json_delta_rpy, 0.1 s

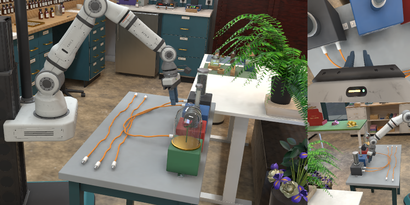R 627 -80 83, 20 -11 -97, -51 -86 -1, 26. Camera 290 -1605 687, 14 92 -37, 99 -13 6

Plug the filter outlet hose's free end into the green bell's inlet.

{"arm": {"position": {"x": -16.5, "y": -23.2, "z": 0.0}, "rotation": {"roll": -0.2, "pitch": -0.1, "yaw": -4.0}}}
